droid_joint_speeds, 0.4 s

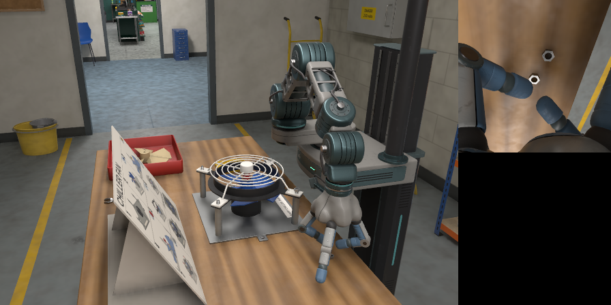R joints 2 -83 45 80 0 55 -60, 297 456 20, 0 0 -100, -78 62 0, 13, tips 0 -16 127, 124 0 138, 0 16 127, -124 0 138. Torso joints 597. Base. Camera 723 1159 597, -23 -90 -38, -97 25 -1

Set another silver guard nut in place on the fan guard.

[-0.03, 0.04, 0.16, -0.01, 0.00, -0.14, -0.14, 0.92, 0.000, 0.000, 0.000, 0.000, 0.000, 0.000, 0.000, 0.000, 0.000, 0.000, 0.000, 0.000, 0.000, 0.000, 0.000, 0.000]
